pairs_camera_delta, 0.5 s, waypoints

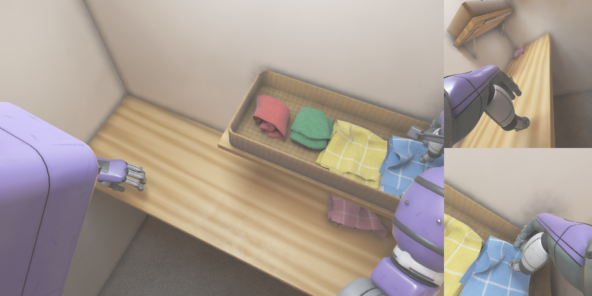R 401 2 643, 7 47 88, 51 -77 38, 26, tips 15 27 124, 21 67 125, 4 67 125, -13 68 122. L -260 112 940, 32 46 82, -95 16 28, 46, tips 15 -16 124, 21 -77 125, 4 -78 125, -13 -78 122. Base. Camera 1748, -5 -49 -87

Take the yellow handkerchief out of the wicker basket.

R: position x=-15 y=-13 z=-36 rotation rx=+3.0 ry=+0.2 rz=-3.5 grip=+1 thumb thumb_x=+0 thumb_y=+0 thumb_z=+0 index index_x=+0 index_y=+0 index_z=+0 middle middle_x=+0 middle_y=+0 middle_z=+0 ring ring_x=+0 ring_y=+0 ring_z=+0 | L: position x=+0 y=+0 z=+0 grip=+1 thumb thumb_x=+0 thumb_y=+0 thumb_z=+0 index index_x=+0 index_y=+1 index_z=+0 middle middle_x=+0 middle_y=+0 middle_z=+0 ring ring_x=+0 ring_y=+0 ring_z=+0 | base forward=+0 left=+0 turn_left=+0.0
